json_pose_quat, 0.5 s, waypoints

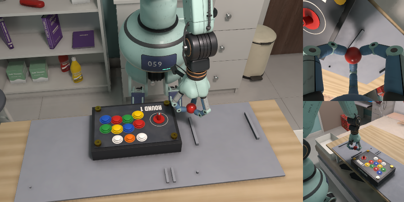R 385 83 873, 1 0 -100, -14 99 0, 29, tips 0 -23 132, 19 11 132, -19 11 132. Base. Camera 1059 -87 1583, -71 4 -70, 5 100 1
{"arm": {"position": [0.385, 0.083, 0.873], "rotation": [0.004, -0.071, 0.997, 0.002], "gripper": 0.029, "thumb": [0.000, -0.023, 0.132], "index": [0.019, 0.011, 0.132], "middle": [-0.019, 0.011, 0.132]}, "base": [0.000, 0.000, 0.000]}

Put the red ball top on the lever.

{"arm": {"position": [0.390, 0.004, 0.903], "rotation": [0.002, -0.486, 0.874, -0.003], "gripper": 0.014, "thumb": [0.000, -0.017, 0.129], "index": [0.010, 0.005, 0.127], "middle": [-0.011, 0.006, 0.127]}}
